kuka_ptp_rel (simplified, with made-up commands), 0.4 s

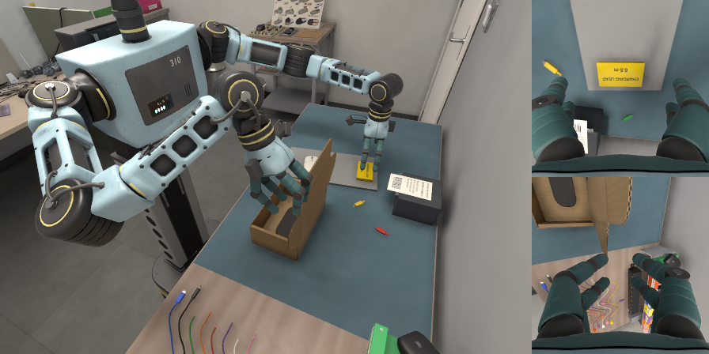R joints 73 31 -56 102 60 -104 51, 542 -114 1071, 38 4 -93, 92 10 38, 30, tips 19 -23 131, 19 23 131, -19 24 131, -19 -23 131. L joints 66 42 -62 63 69 -91 -58, 579 342 893, 0 0 -100, -28 96 0, 112, tips 19 73 127, 19 -73 127, -19 -73 127, -19 73 127. Torso joints 712. Base. Camera 727 -430 1467, -44 60 -67, 83 55 -6

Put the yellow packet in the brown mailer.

R: GRIP(30.3)
L: PTP_REL {A1 -3.92, A2 -2.52, A3 -0.76, A4 -4.83, A5 -1.57, A6 5.89, A7 -1.91}
L: SET_thumb({thumb_x 0.0, thumb_y -8.7, thumb_z 4.4})
L: SET_index({index_x 0.0, index_y 8.5, index_z 3.4})
L: SET_middle({middle_x 0.0, middle_y 8.7, middle_z 3.5})
L: SET_ring({ring_x 0.0, ring_y -8.5, ring_z 3.5})
